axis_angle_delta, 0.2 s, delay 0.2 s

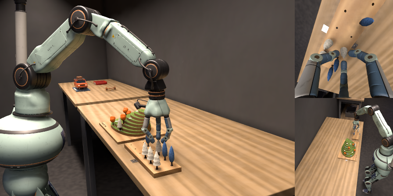R 385 -447 69, 0 1 -100, 100 2 0, 27, tips 0 -22 147, 19 11 146, -18 11 146. Base. Camera 0 -1280 397, 38 91 -19, 92 -39 -4

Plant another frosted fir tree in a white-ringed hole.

position: 0.0 -0.1 -2.0; rotation: -0.69 -0.71 -0.16 0.4; gripper: 2.7; thumb: 0.0 0.0 0.0; index: 0.0 0.0 0.0; middle: 0.0 0.0 0.0
